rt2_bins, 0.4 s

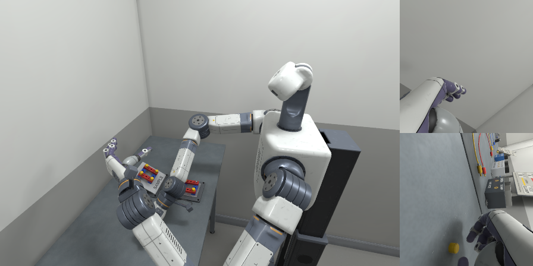R 545 204 22, 60 5 -80, -4 100 3, 14, tips 18 26 107, 17 67 108, 7 44 74, -10 40 66, -21 39 59. L 543 188 426, 3 -99 13, -99 -5 -14, 96, tips 15 12 123, 21 -106 124, 4 -106 125, -13 -107 122, -28 -104 102. Camera 204 693 784, 19 -86 -48, -97 -22 0

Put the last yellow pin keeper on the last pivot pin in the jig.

0 128 128 118 128 128 128 218 128 128 128 128 128 128 128 128 128 128 128 128 128 128 128 128 128 128 128 128 128 0 128 128 128 128 128 128 128 128 128 128 128 128 128 128 128
